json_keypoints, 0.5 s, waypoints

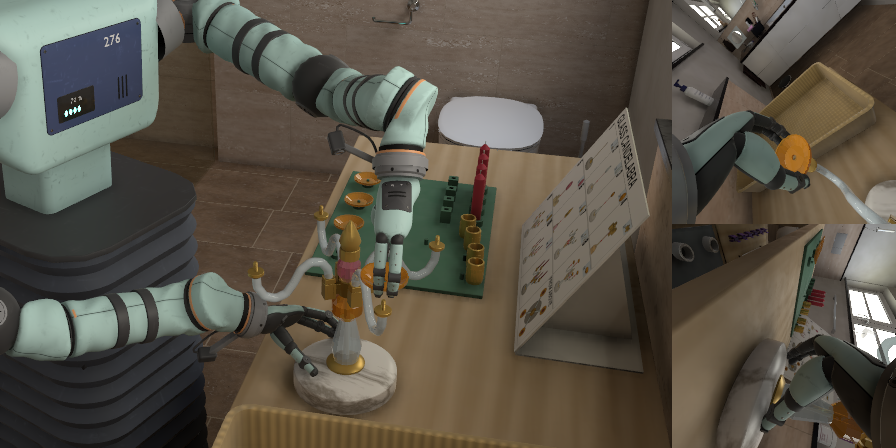R 468 35 36, 80 14 -59, -11 99 8, 79, tips 3 -6 103, 13 88 104, 3 85 105. L 606 -46 265, -4 3 -100, -55 84 5, 51, tips 13 -6 105, 21 -70 105, 6 -70 105. Base. Camera 1036 -834 818, -47 74 -48, 84 55 2
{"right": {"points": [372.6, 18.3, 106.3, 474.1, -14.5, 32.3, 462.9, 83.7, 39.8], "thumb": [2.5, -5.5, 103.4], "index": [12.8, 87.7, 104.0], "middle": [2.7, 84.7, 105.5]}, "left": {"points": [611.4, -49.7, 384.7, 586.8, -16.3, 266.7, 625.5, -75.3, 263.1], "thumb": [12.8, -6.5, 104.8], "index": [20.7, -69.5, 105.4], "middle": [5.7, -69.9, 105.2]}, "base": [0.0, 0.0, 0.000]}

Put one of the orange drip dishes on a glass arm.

{"right": {"points": [374.1, 17.7, 100.6, 474.9, -15.1, 25.8, 463.8, 82.4, 32.8], "thumb": [12.5, -6.2, 104.5], "index": [17.8, 85.5, 105.1], "middle": [3.1, 84.4, 105.4]}, "left": {"points": [611.6, -49.2, 374.2, 592.3, -22.2, 255.6, 623.0, -68.8, 253.1], "thumb": [13.7, -21.6, 103.8], "index": [19.9, -62.0, 104.7], "middle": [5.6, -62.5, 104.1]}, "base": [0.2, -0.1, 0.000]}
